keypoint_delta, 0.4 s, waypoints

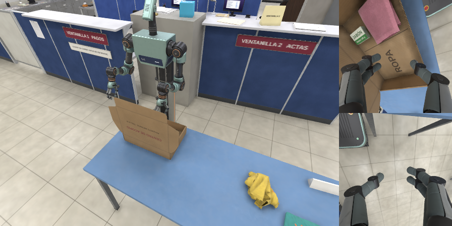R -536 945 1282, -12 96 -25, -44 -27 -86, 50, tips 0 -34 145, 12 33 147, -12 33 147. L -87 950 1033, -11 97 -21, 83 21 52, 64, tips 0 41 146, 12 -40 147, -12 -40 147. Base. Camera 1122, -1 67 74, 100 2 0

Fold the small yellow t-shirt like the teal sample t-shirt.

R501500499501501505498498497t500500501i500500500m500500500 L501500499503502503496500499t500499500i500500500m500500500 B503592500
